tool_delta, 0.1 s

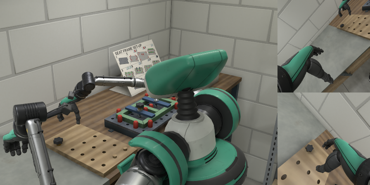R -305 670 1239, 1 100 0, -92 1 40, 74, tips 15 2 124, 24 91 126, 6 91 126, -10 40 66, -21 39 59. L -309 534 750, 0 100 0, 63 0 -77, 96, tips 15 12 123, 21 -106 124, 4 -106 125, -13 -107 122, -28 -104 102. Base. Camera 804, 0 40 92, 100 -1 0

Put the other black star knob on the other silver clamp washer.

R529522509499499488499t500501500i500499500m500500500r500500500l500500499 L500500500500500500500 B500500500
